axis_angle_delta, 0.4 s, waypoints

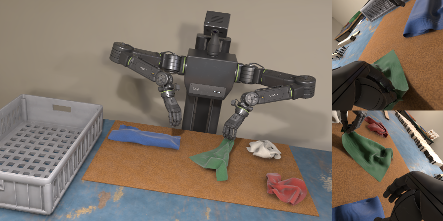R 451 -147 114, -1 0 -100, 78 63 0, 36, tips 13 15 104, 18 64 105, 3 64 105, -10 64 102, -24 66 92. L 440 113 72, 0 0 -100, -77 64 0, 0, tips 16 -39 103, 19 -50 105, 5 -39 106, -10 -38 102, -23 -40 92. Base. Camera 1856 -92 807, -91 -6 -41, -11 99 10

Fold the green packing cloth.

right position: 3.4 3.2 -1.0; rotation: 0.00 0.00 1.00 16.0; gripper: 3.6; thumb: 0.0 0.0 0.0; index: 0.0 0.0 0.1; middle: 0.0 0.0 0.0; ring: 0.0 0.0 0.0; little: 0.0 0.0 0.0
left position: 0.0 0.0 0.0; thumb: -0.1 -1.5 -0.7; index: -0.2 1.0 -0.3; middle: -0.1 0.7 -0.4; ring: 0.0 -0.1 0.0; little: 0.0 0.0 0.0
